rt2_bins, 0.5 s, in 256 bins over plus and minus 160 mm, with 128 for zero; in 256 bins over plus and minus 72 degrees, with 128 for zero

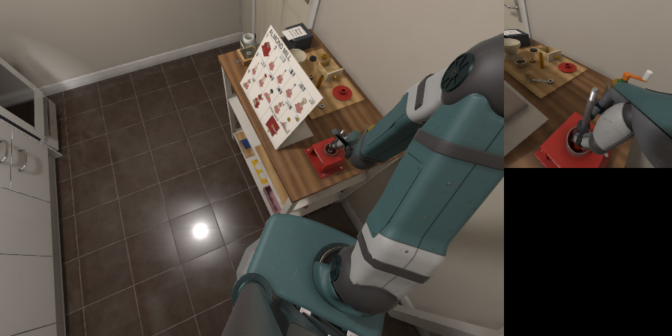R 504 79 987, 17 45 -88, 87 -48 -8, 8, tips 15 30 124, 16 62 126, 6 44 66. Base. Head 24 66. Camera -5 197 1695, 37 16 -91, 40 -92 0

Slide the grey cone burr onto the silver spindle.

0 128 128 108 128 128 128 255 128 128 128 128 128 128 128 128 128 128 128 128 128 128
